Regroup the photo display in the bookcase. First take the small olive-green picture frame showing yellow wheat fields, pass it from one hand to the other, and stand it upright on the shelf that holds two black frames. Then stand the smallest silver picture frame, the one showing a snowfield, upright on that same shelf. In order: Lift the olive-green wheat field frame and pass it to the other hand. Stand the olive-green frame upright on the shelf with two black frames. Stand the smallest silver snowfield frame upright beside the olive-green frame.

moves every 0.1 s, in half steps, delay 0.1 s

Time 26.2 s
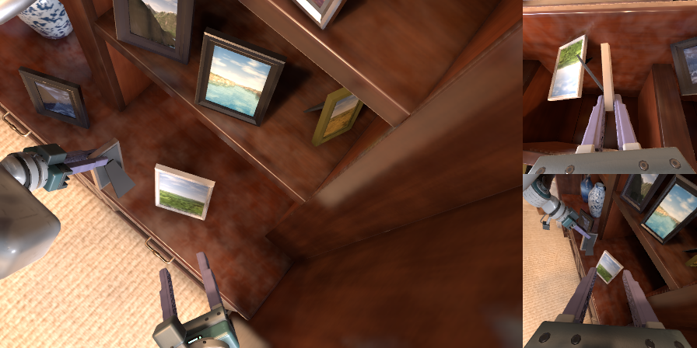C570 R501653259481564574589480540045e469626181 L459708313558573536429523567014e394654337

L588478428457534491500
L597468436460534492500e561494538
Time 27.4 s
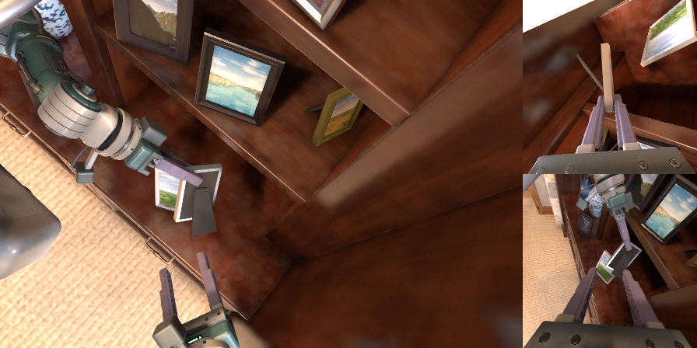C570 R501653259481564574589480540045e469626181 L509666298570571487464551578014e435647346

L573398516513502494500e583458485
L573398518517500494500
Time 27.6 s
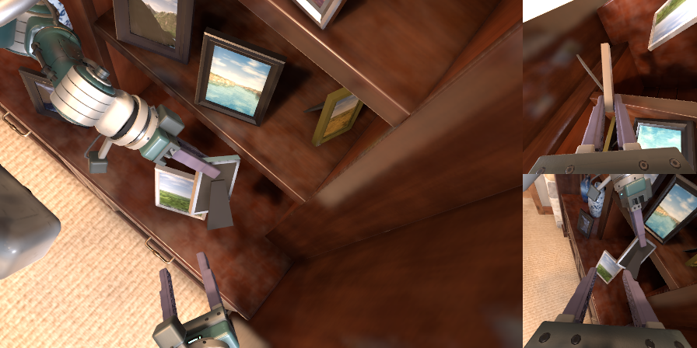C570 R501653259481564574589480540045e469626181 L514658299571570488465549580014e443643345

L577402523522494497500
L578408526529490499500
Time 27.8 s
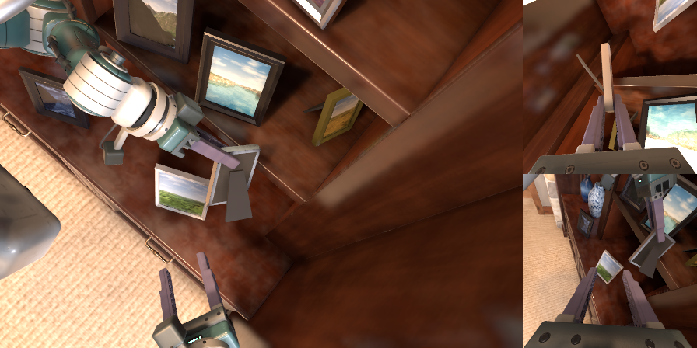C570 R501653259481564574589480540045e469626181 L521649301571570494465544583014e451638342

L575426530537482502500
L568446532544476504500
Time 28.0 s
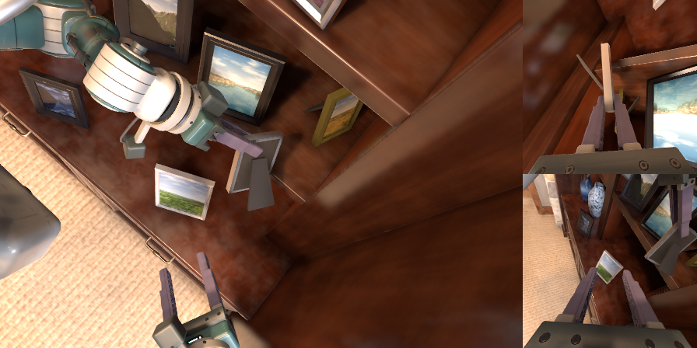C570 R501653259481564574589480540045e469626181 L530641304570571509458530586014e459631337

L555470532546470506500
L542490530547466507500
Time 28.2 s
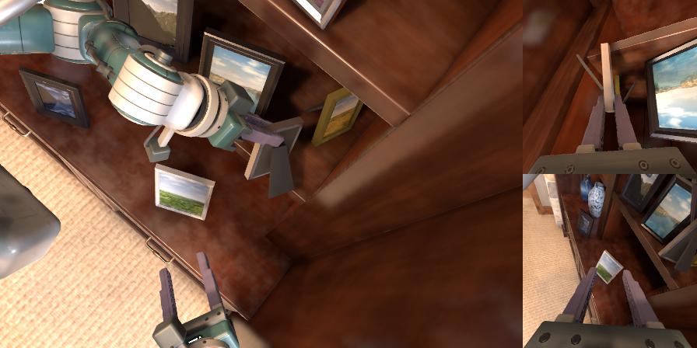C570 R501653259481565574589480540045e469626181 L534638306568570522452520585014e465625331

L530506526545466508500
L520516523543466509500
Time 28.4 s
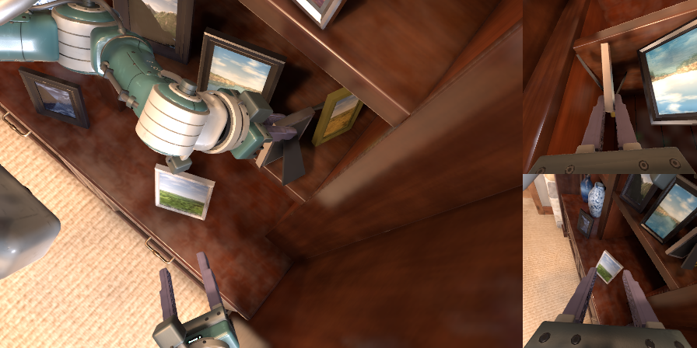C570 R501653259481565574589480540045e469626181 L538639309560567544440502580014e469621325

L513522521539468508500
L508524518534472508500
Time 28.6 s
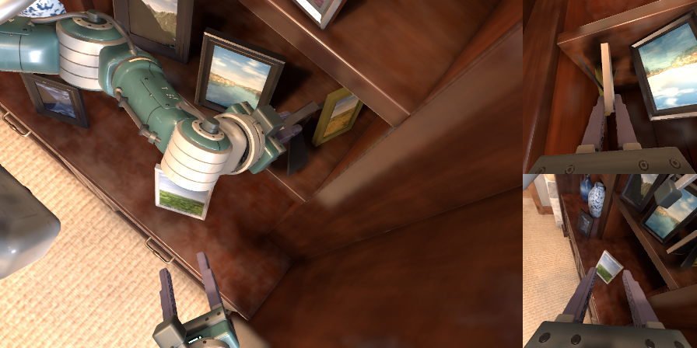C570 R501653259481565574589480540045e469626181 L539641311553562558432491572014e471619318

L504522513527478506500
L503520509520482504500
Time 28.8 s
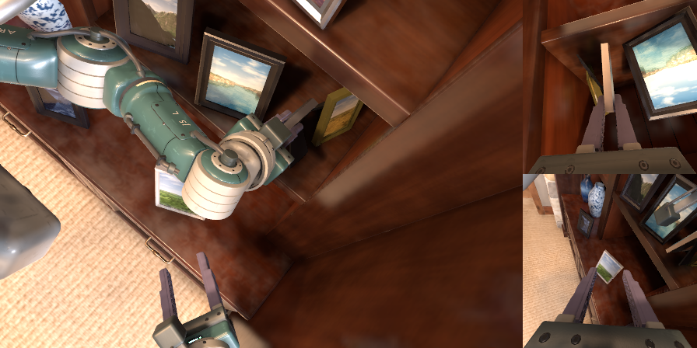C570 R501653259481565574589480540045e469626181 L539643313547558567427483566014e472619312

L502512506511490503500
hold
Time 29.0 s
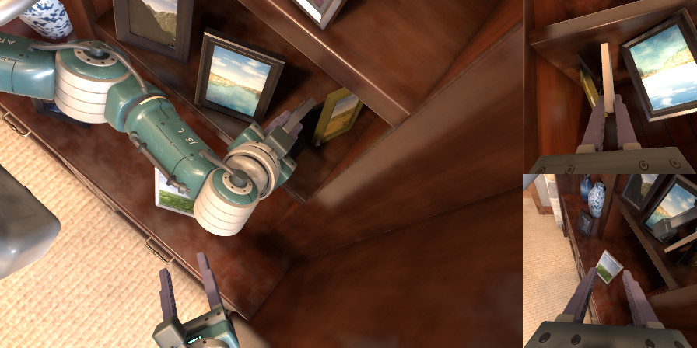C570 R501653259481565574589480540045e469626181 L539644313545556570425481563014e472618308

hold
hold
hold
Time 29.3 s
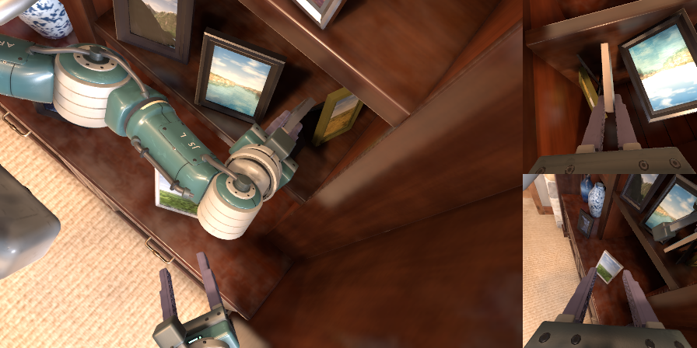C570 R501653259481565574589480540045e469626181 L540644313545556570425481564014e472618308

L500506500
L500512500
L500516500500498500500
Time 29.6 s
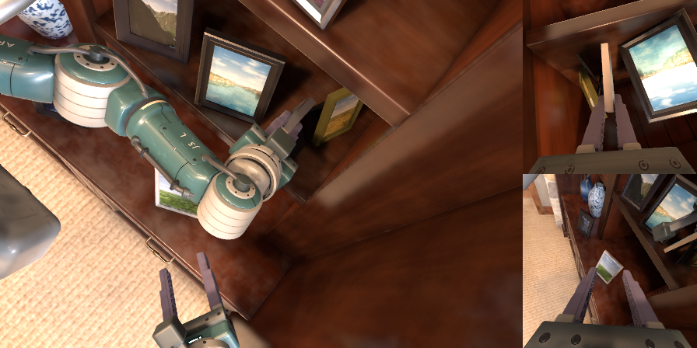C570 R501653259481565574589480540045e469626181 L539645313545556570425481563014e472619308

L500516500
L500514500
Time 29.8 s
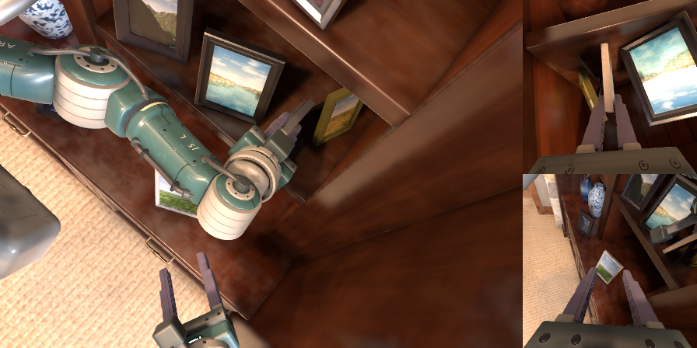C570 R501653259481565574589480540045e469626181 L539647313544556570425481563014e472619308

L500514500500500500523
hold
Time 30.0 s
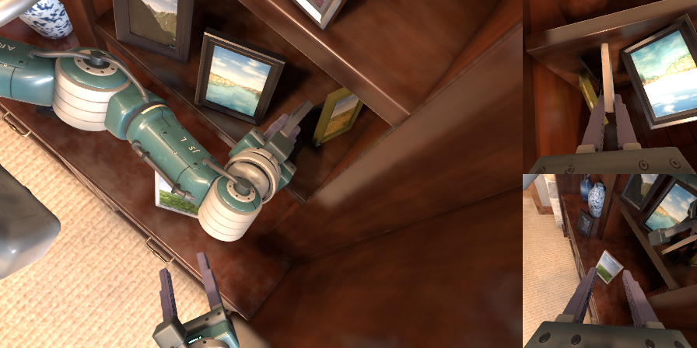C570 R501653259481565574589480540045e469626181 L539648313544556570425481563014e471620308

hold
hold
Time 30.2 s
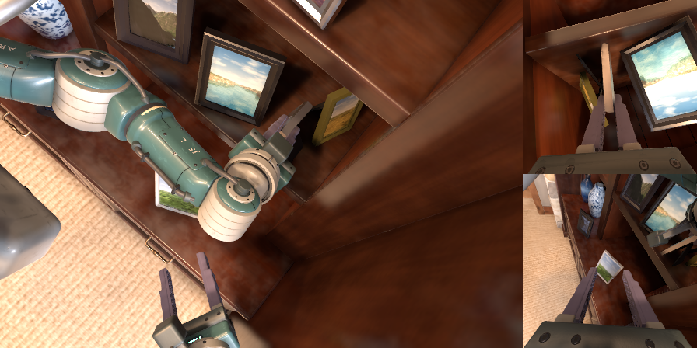C570 R501653259481564574589480540045e469626181 L540648313544556570425481563014e471620308

hold
hold
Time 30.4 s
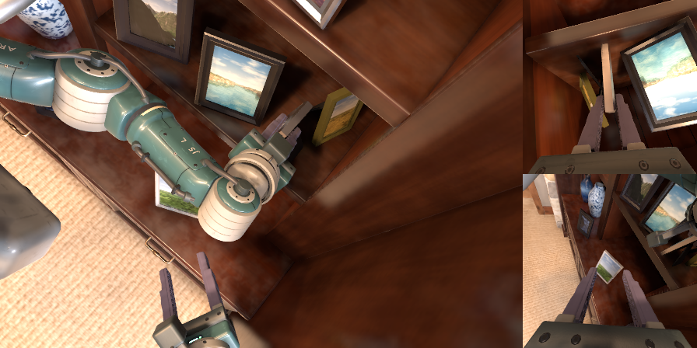C570 R501653259481565574589480540045e469626181 L540649313544556570425481563029e471620308

hold
hold
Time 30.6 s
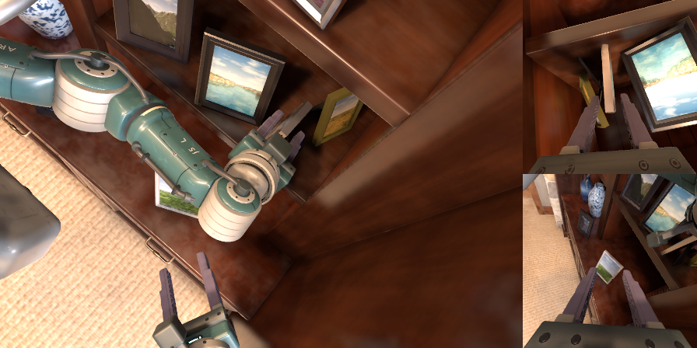C570 R501653259481564574589480540045e469626181 L539649313544556570425481563037e471620308

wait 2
L497484491496502501500
L491466480495504504500
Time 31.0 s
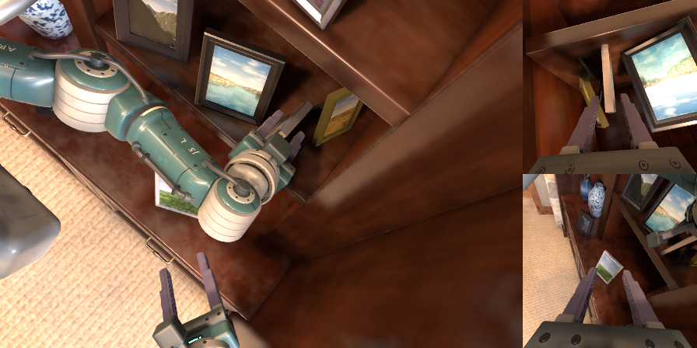C570 R501653259481564574589480540045e469626181 L539647312544557569425481564037e471620308

L492446471493506504500
L497438467496506506527
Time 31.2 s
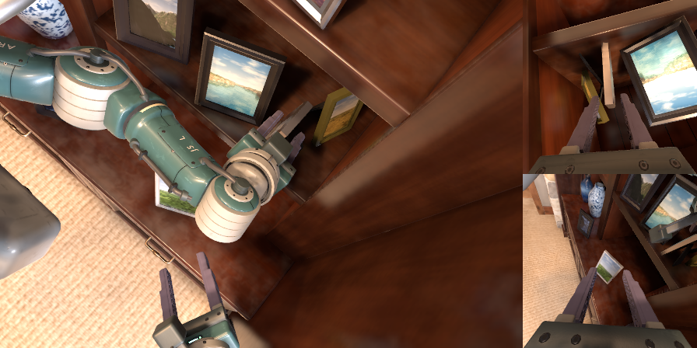C570 R501653259481564574589480540045e469626181 L538642310545559567427481566037e472618307

L501432464495504504500
L503432465495504504500
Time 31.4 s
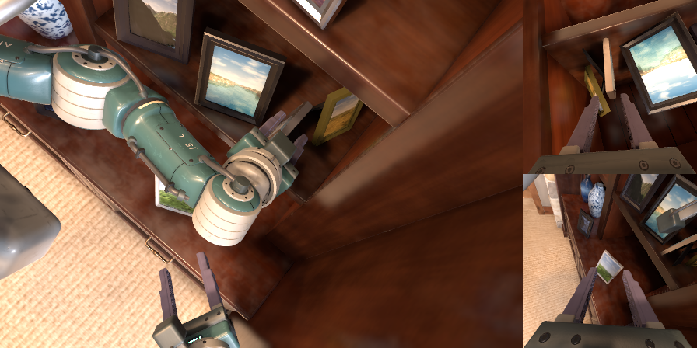C570 R501653259481564574589480540045e469626181 L538637307545561566428481567037e473613305

L502440468495504504500
L502448474
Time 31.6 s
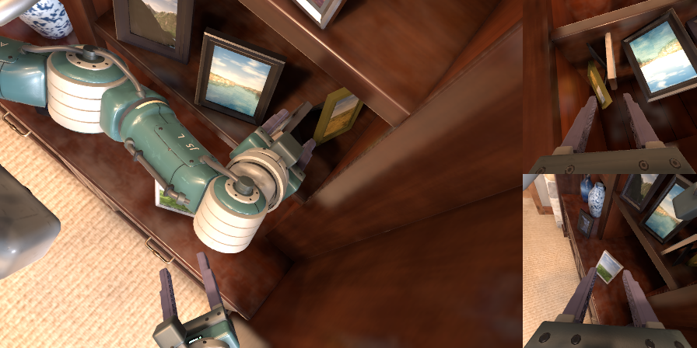C570 R501653259481564574589480540045e469626181 L539630303545563564429481568060e473609302

L501468483499502503500
hold
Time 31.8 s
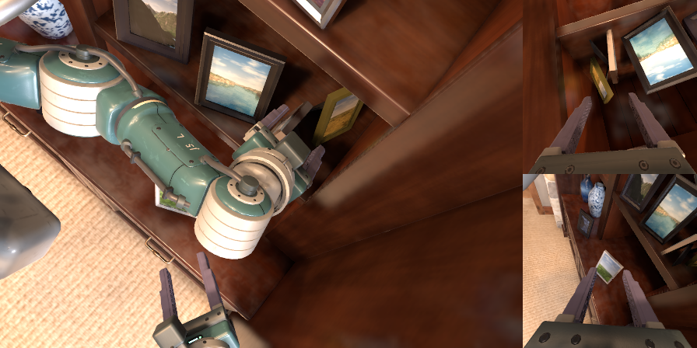C570 R501653259481565574589480540045e469626181 L539627302545563563430481569064e473606300

hold
L500500500
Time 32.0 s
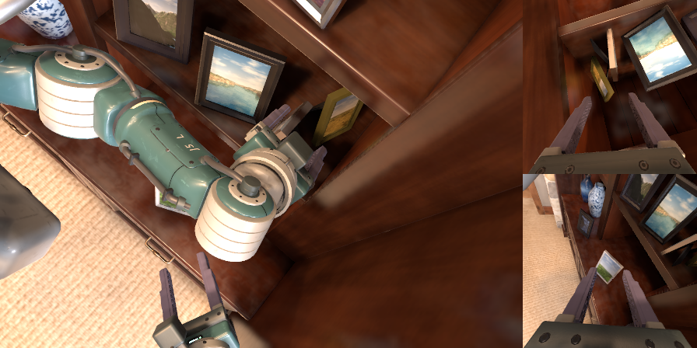C570 R501653259481564574589480540045e469626181 L539627302545563563430481569064e473605299

hold
hold
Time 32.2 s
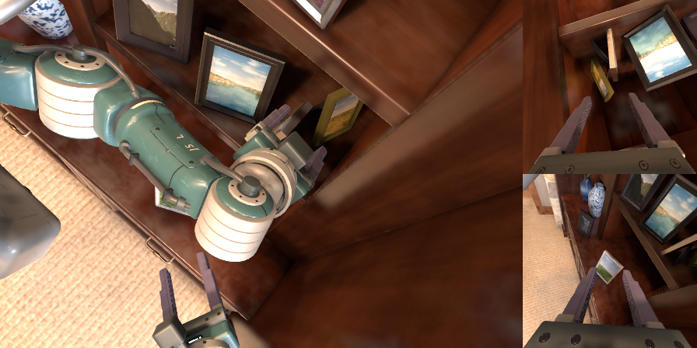C570 R501653259481564574589480540045e469626181 L539627302545563563430481569064e473605299

hold
hold
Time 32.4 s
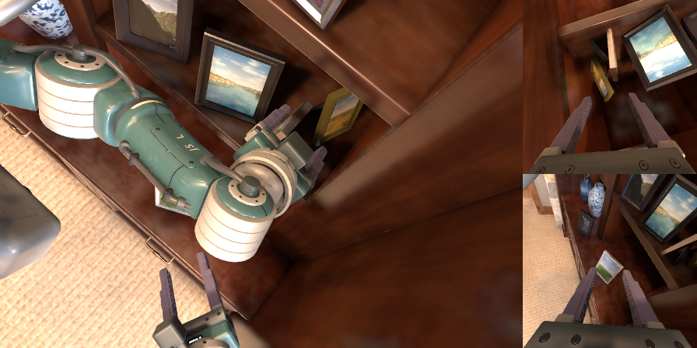C570 R501653259481564574589480540045e469626181 L539627302545563563430481569064e473605299

hold
hold
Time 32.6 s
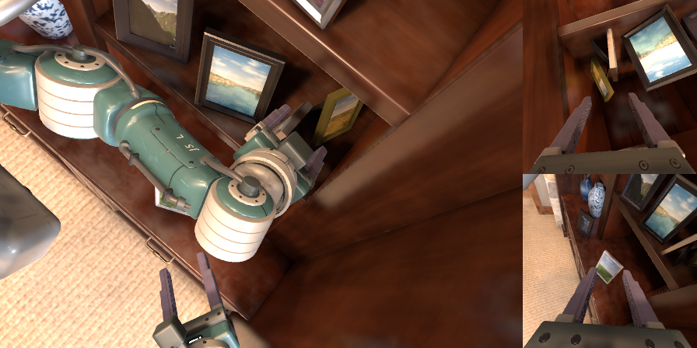C570 R501653259481564574589480540045e469626181 L539627302545563563430481569064e473605299

done
